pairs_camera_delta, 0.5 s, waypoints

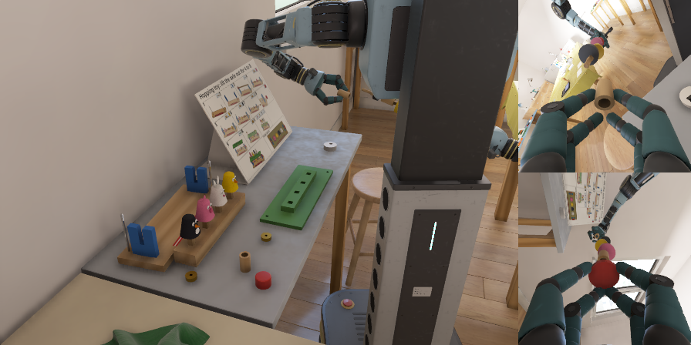R 610 -137 1310, -79 -46 40, 13 -77 -62, 28, tips 19 -23 130, 19 21 130, -19 5 130, -19 -4 131. L 284 -268 1489, 86 48 -16, -49 86 -10, 19, tips 19 17 131, 19 -18 131, -19 -9 128, -19 10 128. Base. Camera 631, -3 -88 -47

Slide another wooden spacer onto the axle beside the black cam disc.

R: position x=-6 y=+23 z=+13 rotation rx=-0.1 ry=-2.2 rz=-1.1 grip=-15 thumb thumb_x=-1 thumb_y=+33 thumb_z=-17 index index_x=+8 index_y=-48 index_z=-39 middle middle_x=+0 middle_y=-43 middle_z=-44 ring ring_x=+0 ring_y=+44 ring_z=-47 | L: position x=+1 y=+0 z=+0 rotation rx=-0.8 ry=-0.1 rz=+0.0 grip=-14 thumb thumb_x=+0 thumb_y=-4 thumb_z=-1 index index_x=+0 index_y=+7 index_z=-2 middle middle_x=+0 middle_y=+0 middle_z=+0 ring ring_x=+0 ring_y=+1 ring_z=+0 | base forward=+0 left=+0 turn_left=+0.0
